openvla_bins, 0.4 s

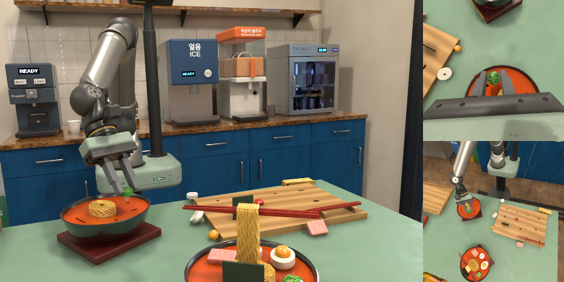R -184 100 737, 45 86 -22, -67 16 -73, 26. Base. Camera 1224, -3 -98 -19

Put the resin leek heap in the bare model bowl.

114 144 114 127 128 127 0 128 128 128
